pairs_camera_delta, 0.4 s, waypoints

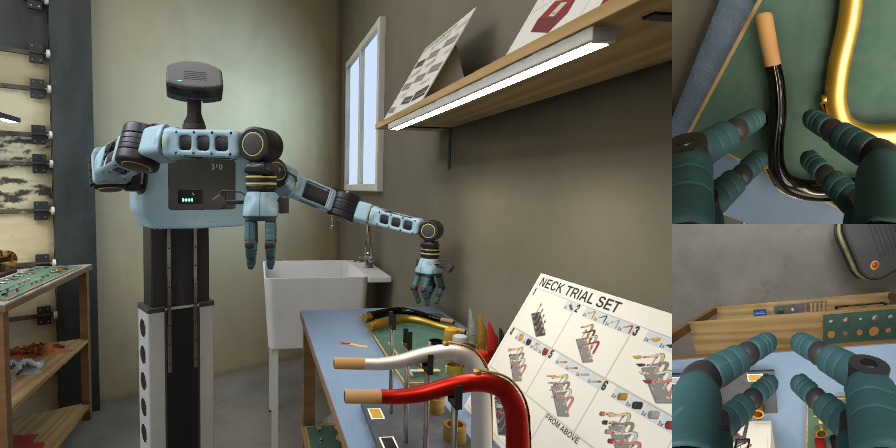R -145 70 982, -1 100 7, -8 -7 99, 9, tips 19 -13 131, 19 12 131, -19 13 131, -19 -13 131. L 291 240 1615, -4 100 6, -76 1 -65, 26, tips 18 21 131, 19 -21 131, -19 -21 131, -19 21 131. Base. Camera 427, 1 -100 -7

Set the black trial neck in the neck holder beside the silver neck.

R: position x=+0 y=+0 z=+0 grip=-1 thumb thumb_x=+0 thumb_y=+0 thumb_z=+0 index index_x=+0 index_y=-1 index_z=+0 middle middle_x=+0 middle_y=+0 middle_z=+0 ring ring_x=+0 ring_y=+0 ring_z=+0 | L: position x=+9 y=+55 z=+3 rotation rx=+0.1 ry=+0.4 rz=+0.2 grip=+1 thumb thumb_x=+0 thumb_y=+0 thumb_z=+0 index index_x=+0 index_y=+0 index_z=+0 middle middle_x=+0 middle_y=+0 middle_z=+0 ring ring_x=+0 ring_y=+0 ring_z=+0 | base forward=+0 left=+0 turn_left=+0.0
